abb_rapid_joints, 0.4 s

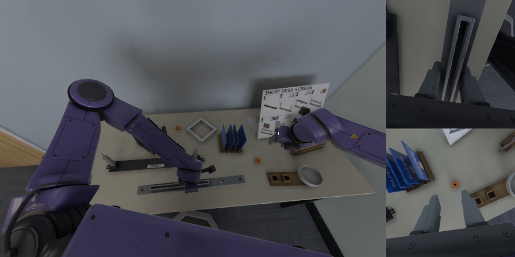R joints 141 69 40 129 61 81 37, 467 -281 243, 34 -3 -94, -8 -100 0, 38. L joints 106 20 53 132 62 67 18, 279 52 80, 0 0 -100, -96 -28 0, 35. Torso joints 759. Base. Camera 124 12 707, 60 11 -79, 18 -98 0
T_ROB_R: MoveAbsJ [141.3,69.3,39.8,128.5,61.1,81.4,37.0], vmax, fine, tool0;
T_ROB_R: g_MoveTo 38.1;
T_ROB_L: MoveAbsJ [106.1,20.4,53.4,132.1,62.0,66.9,17.5], vmax, fine, tool0;
T_ROB_L: g_MoveTo 35.2;
Set_torso [758.6];
Set_base [0.0,0.0,0.0];

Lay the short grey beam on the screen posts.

T_ROB_L: MoveAbsJ [124.0,42.0,50.8,138.5,76.1,73.2,-8.6], vmax, fine, tool0;
T_ROB_L: g_MoveTo 25.1;
